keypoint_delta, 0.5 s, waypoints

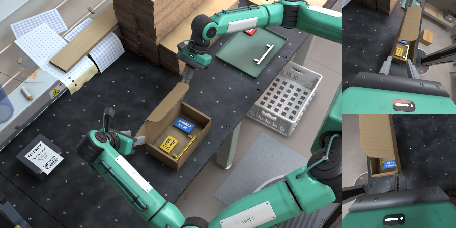R 28 1284 967, -31 83 -45, -81 2 59, 2. L -139 1234 712, 47 69 55, 85 -18 -49, 42. Base. Camera 2308, -2 84 54, 100 2 0

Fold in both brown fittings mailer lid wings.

R500500500496500503503500498 L526524550468545464465525480 B500500500
